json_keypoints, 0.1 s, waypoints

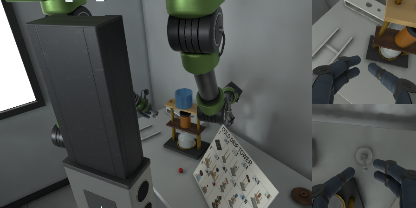R 643 -144 860, 16 -8 -98, -33 -94 2, 32, tips 0 -25 145, 12 24 146, -12 24 147. L 420 170 971, 58 0 -82, 0 -100 0, 12, tips 0 15 145, 12 -14 146, -12 -14 147. Base. Camera -574 -484 1690, 74 46 -48, 48 -87 -10
{"right": {"points": [624.4, -134.5, 978.0, 651.7, -119.5, 859.3, 634.6, -168.2, 860.4], "thumb": [0.0, -24.6, 145.2], "index": [11.5, 24.1, 146.4], "middle": [-11.5, 24.1, 146.5]}, "left": {"points": [351.3, 169.6, 1069.6, 420.4, 153.4, 971.4, 420.3, 185.9, 971.5], "thumb": [0.0, 15.3, 145.2], "index": [11.5, -14.3, 146.5], "middle": [-11.5, -14.3, 146.5]}, "base": [0.0, 0.0, 0.000]}

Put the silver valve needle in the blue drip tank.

{"right": {"points": [623.5, -135.6, 974.1, 649.6, -124.7, 855.8, 636.7, -163.2, 856.3], "thumb": [0.0, -20.1, 144.1], "index": [11.5, 20.6, 145.8], "middle": [-11.5, 20.0, 145.9]}, "left": {"points": [352.0, 169.9, 1070.0, 420.4, 153.4, 971.4, 420.4, 185.9, 971.3], "thumb": [0.0, 15.5, 145.2], "index": [11.5, -14.6, 146.6], "middle": [-11.5, -14.6, 146.7]}, "base": [-0.3, -0.6, 0.000]}
